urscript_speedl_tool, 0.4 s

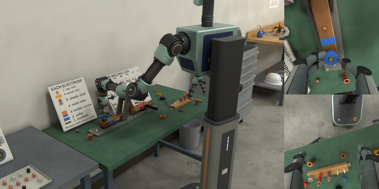R 395 794 2039, 0 100 0, -82 0 -57, 126, tips 0 -75 146, 12 74 147, -12 74 147. L -255 846 1796, 0 100 -2, 56 -1 -83, 27, tips 0 22 145, 12 -22 146, -12 -22 146. Base. Camera 940, 0 36 93, 100 1 0

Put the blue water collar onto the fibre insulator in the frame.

speedl(in_tool([0.000, 0.000, 0.000, 0.00, 0.00, 0.00]), a=5) # right
rq_move(0) # right
set_thumb([0.000, 0.000, 0.000]) # right
set_index([0.000, 0.000, 0.000]) # right
set_middle([0.000, 0.000, 0.000]) # right
speedl(in_tool([0.000, 0.000, 0.026, 0.00, 0.00, 0.00]), a=5) # left
rq_move(231) # left
set_thumb([0.000, 0.000, 0.000]) # left
set_index([0.000, 0.000, 0.000]) # left
set_middle([0.000, 0.000, 0.000]) # left
set_base([0.000, 0.000, 0.000])
